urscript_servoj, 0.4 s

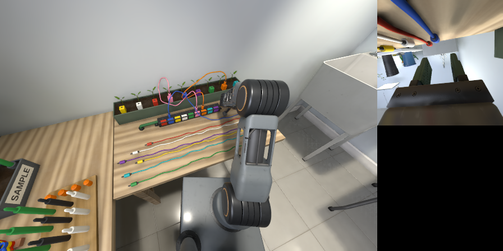R joints 3 35 104 -85 53 -50, 576 -176 62, 31 -81 -50, 94 35 0, 43. Torso joints 343. Base. Head 1 53. Camera 14 168 603, 60 1 -80, 2 -100 0
servoj([0.0516, 0.6083, 1.8075, -1.4821, 0.9218, -0.8670])
rq_move(138)
set_torso([0.343])
set_base([0.000, 0.000, 0.0000])
set_head([0.0172, 0.9239])

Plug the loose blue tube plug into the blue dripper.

servoj([0.0659, 0.6916, 1.8168, -1.5874, 0.8911, -0.7498])
rq_move(196)
set_base([0.000, 0.000, 0.0003])
